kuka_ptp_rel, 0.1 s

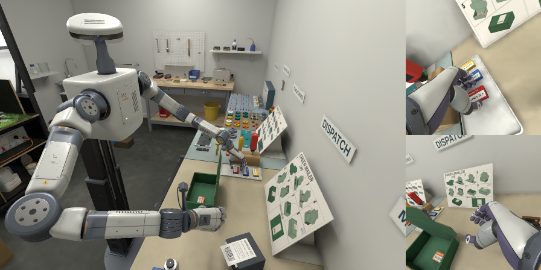R joints 25 63 -47 94 115 -24 4, 542 -246 213, -1 79 -62, 100 1 0, 36, tips 15 21 124, 21 73 125, 4 72 125, -13 73 122, -27 75 109. L joints 35 33 -50 65 38 -38 29, 639 265 36, -1 -11 -99, -100 2 1, 43, tips 15 -18 124, 21 -76 125, 4 -76 125, -13 -76 122, -28 -78 110. Torso joints 882. Base. Camera 592 -765 812, -15 87 -47, 98 17 1

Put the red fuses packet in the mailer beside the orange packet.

R: GRIP(36.7)
L: PTP_REL {A1 -0.02, A2 -0.36, A3 -0.07, A4 -0.87, A5 0.13, A6 0.59, A7 -0.37}
L: GRIP(42.6)
